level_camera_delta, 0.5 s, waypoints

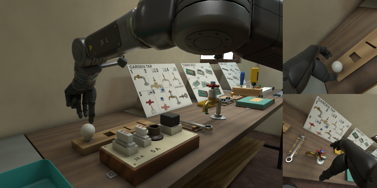R 358 -24 759, 0 100 0, -51 0 86, 96, tips 15 -12 123, 21 106 124, 4 106 125, -13 107 122, -28 104 102. L -175 167 561, 0 100 0, 59 0 -81, 57, tips 15 -11 124, 24 -83 126, 7 -83 126, -10 -40 66, -22 -39 59. Camera 276, 0 17 99, 100 1 0

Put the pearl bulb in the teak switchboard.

R499500500 L500538501500500500496t500497500i500503500m500503500r500500500l501500500
